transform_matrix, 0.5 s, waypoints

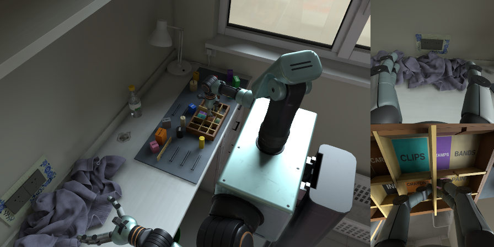R 404 -590 48, -7 -12 -99, 0 -99 12, 0, tips 0 -5 144, 12 8 147, -12 9 146. L 480 249 316, 98 0 -19, 0 -100 0, 126, tips 0 75 145, 12 -74 147, -12 -74 147. Base. Camera 42 473 1210, 30 -60 -74, -90 -44 -1
right matrix: 0.998 -0.003 -0.068 0.404 -0.011 -0.993 -0.118 -0.590 -0.067 0.119 -0.991 0.048; gripper: 0.000; thumb: 0.000 -0.005 0.144; index: 0.012 0.008 0.147; middle: -0.012 0.009 0.146
left matrix: 0.191 -0.003 0.982 0.480 0.004 -1.000 -0.003 0.249 0.982 0.004 -0.191 0.316; gripper: 0.126; thumb: 0.000 0.075 0.145; index: 0.012 -0.074 0.147; middle: -0.012 -0.074 0.147
base: 0.000 0.000 0.000

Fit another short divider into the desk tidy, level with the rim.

right matrix: 0.998 -0.004 -0.064 0.404 -0.011 -0.994 -0.108 -0.590 -0.063 0.108 -0.992 0.042; thumb: 0.000 0.022 0.126; index: 0.012 -0.018 0.132; middle: -0.012 -0.017 0.132
left matrix: 0.190 -0.003 0.982 0.481 -0.002 -1.000 -0.002 0.247 0.982 -0.002 -0.190 0.316
